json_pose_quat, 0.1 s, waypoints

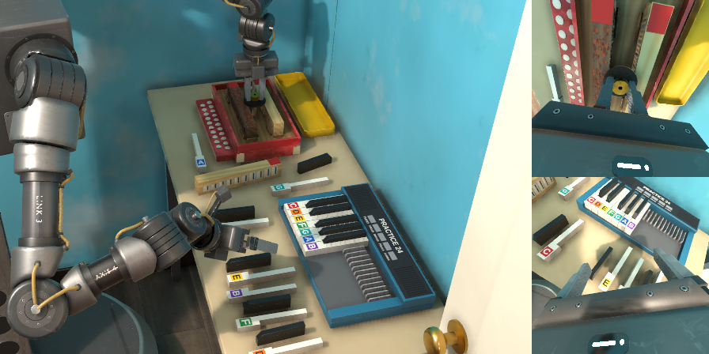R 398 -399 115, 75 18 -63, 49 -79 36, 110. L 636 136 103, 0 0 -100, 98 -22 0, 25. Base. Camera -70 -1461 1223, 33 71 -62, 92 -40 4
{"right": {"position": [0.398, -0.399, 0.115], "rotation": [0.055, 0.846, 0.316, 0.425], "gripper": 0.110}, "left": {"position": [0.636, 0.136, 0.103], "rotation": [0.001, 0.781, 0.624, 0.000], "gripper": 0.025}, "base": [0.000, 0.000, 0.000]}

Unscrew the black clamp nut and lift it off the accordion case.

{"right": {"position": [0.397, -0.399, 0.115]}, "left": {"position": [0.635, 0.136, 0.103], "rotation": [0.001, 0.448, 0.894, 0.001], "gripper": 0.000}}
